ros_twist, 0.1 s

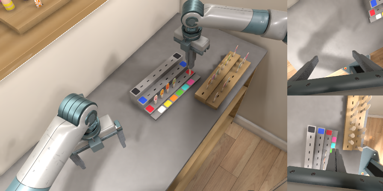R 662 -148 167, 0 -6 -100, -95 -31 1, 1. L 471 315 213, 0 0 -100, 0 -100 0, 128. Base. Camera 123 288 952, 53 -21 -82, -47 -88 -8

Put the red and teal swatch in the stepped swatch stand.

right_twist: {linear: {x: 0.079, y: 0.063, z: -0.101}, angular: {x: 0.00, y: 0.00, z: 0.00}}
right_gripper: {position: 0.000}
left_twist: {linear: {x: 0.000, y: 0.000, z: 0.000}, angular: {x: 0.00, y: 0.00, z: 0.00}}
left_gripper: {position: 0.128}
cmd_vel: {linear: {x: 0.000, y: 0.000}, angular: {z: 0.00}}
